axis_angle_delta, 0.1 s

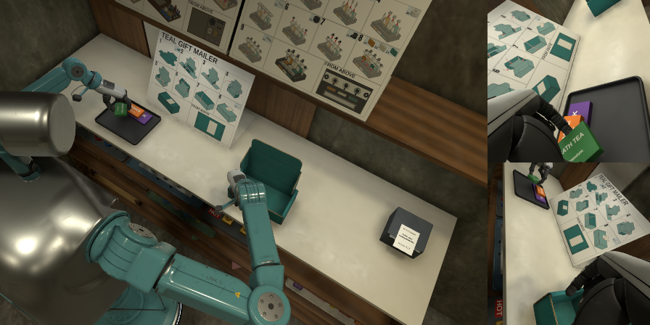R 418 -272 932, 3 2 -100, 71 71 4, 33, tips 15 14 125, 15 80 125, 6 43 74. L 510 308 859, 0 0 -100, -64 76 0, 25, tips 15 -20 124, 15 -74 125, 6 -45 63. Base. Camera -30 -537 1945, 47 25 -85, 54 -84 5

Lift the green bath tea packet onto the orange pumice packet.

right position: 0.0 0.0 0.0; gripper: 3.3; thumb: 0.0 -0.1 0.0; index: 0.0 0.1 0.0; middle: 0.0 0.0 0.0
left position: 0.6 -0.5 0.0; rotation: 0.01 0.01 1.00 9.5; gripper: 1.0; thumb: 0.0 -1.0 -0.2; index: 0.1 1.0 -0.2; middle: 0.0 0.0 0.0
